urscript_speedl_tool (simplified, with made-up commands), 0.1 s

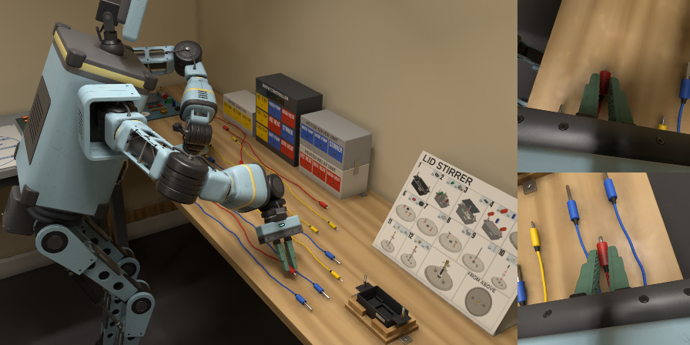R 85 937 1260, 28 79 -55, -89 1 -45, 12. L -259 937 1831, -35 79 50, 82 1 57, 12. Base. Camera 970, 0 47 88, 100 0 0

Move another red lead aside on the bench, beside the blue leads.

right: speedl(in_tool([-0.028, 0.000, 0.037, -0.03, 0.01, 0.04]), a=5)
right: rq_move(254)
left: speedl(in_tool([-0.028, 0.001, 0.036, 0.00, 0.00, 0.00]), a=5)
left: rq_move(255)
set_base([0.000, 0.000, 0.00])
